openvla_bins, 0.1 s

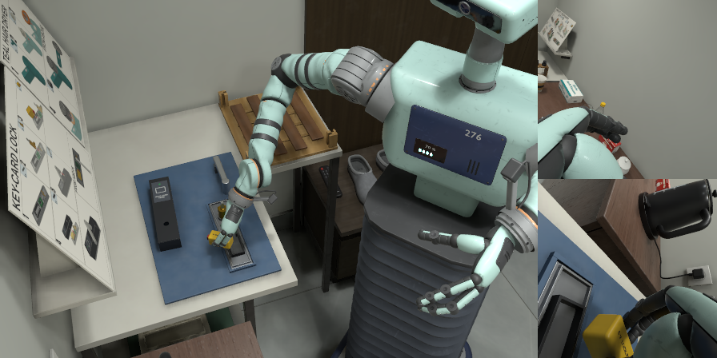R -124 153 1519, -42 53 74, -28 69 -66, 25, tips 13 18 104, 18 56 105, 4 56 105. L 207 119 774, -89 13 43, 14 -83 54, 81, tips 13 10 103, 18 -89 104, 3 -89 105. Base. Camera 1261, -3 -70 -72

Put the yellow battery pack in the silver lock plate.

130 127 128 128 138 138 33 128 128 128 128 128 128 128 128 128 128 128 128 128 128 128 255 128 128 128 128 128 128 128 128 128 128 128 128
